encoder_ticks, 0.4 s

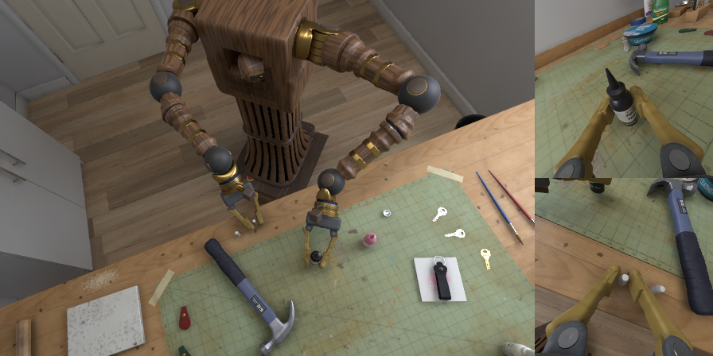R joints 91 -11 87 54 82 42 15, 586 235 25, 41 60 -69, 82 -57 -1, 12. L joints -59 115 -141 105 5 40 108, 622 431 49, 94 16 -31, 16 -99 0, 21. Torso joints 314. Camera 754 441 861, -33 -25 -91, -41 91 -10
3088,1921,3040,2664,2978,2531,2216,12,1378,3356,449,3246,2106,2506,3275,21,314

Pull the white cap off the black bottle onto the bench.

3077,1918,3035,2658,2975,2522,2212,0,1343,3360,462,3237,2079,2515,3300,15,314
